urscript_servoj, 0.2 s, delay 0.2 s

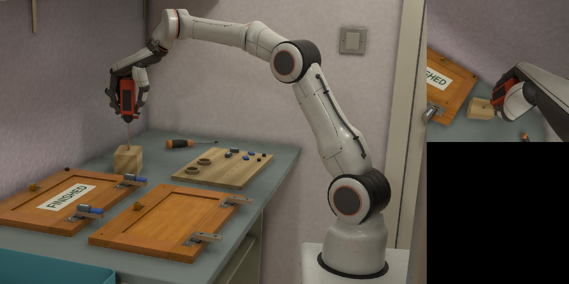R joints 34 28 59 -2 67 -42, 707 -352 1002, 3 2 -100, 97 -25 3, 35, tips 8 40 175, 31 93 178, 7 101 179, -18 90 173, -39 93 155. Torso joints 317. Camera 274 1383 1391, 10 -96 -26, -99 -11 3
servoj([0.5999, 0.4906, 1.0310, -0.0420, 1.1750, -0.7391])
rq_move(189)
set_thumb([0.008, 0.040, 0.175])
set_index([0.031, 0.093, 0.178])
set_middle([0.007, 0.101, 0.179])
set_ring([-0.018, 0.090, 0.173])
set_little([-0.039, 0.093, 0.155])
set_torso([0.317])

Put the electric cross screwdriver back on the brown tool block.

servoj([0.5995, 0.4888, 1.0460, -0.0347, 1.1575, -0.7377])
rq_move(217)
set_thumb([0.014, 0.074, 0.164])
set_index([0.029, 0.074, 0.172])
set_middle([0.006, 0.085, 0.175])
